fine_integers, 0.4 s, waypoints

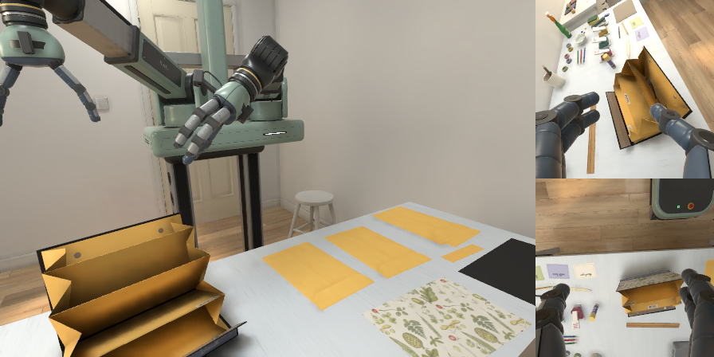R 444 -502 1126, 0 0 -100, 0 100 0, 126, tips 0 -75 146, 12 74 147, -12 74 147. L 622 -293 1059, 14 -74 -65, -88 20 -42, 59, tips 0 39 146, 12 -38 147, -12 -38 147. Camera 1100 -399 1129, -85 46 -26, 48 88 -4
44435,-50168,112595,2,-31413,-19,12610,0,-7487,14559,1152,7361,14675,-1151,7361,14675,62222,-29264,105940,14326,-21640,10985,5935,0,3890,14575,1151,-3753,14673,-1152,-3756,14673

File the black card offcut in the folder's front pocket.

done
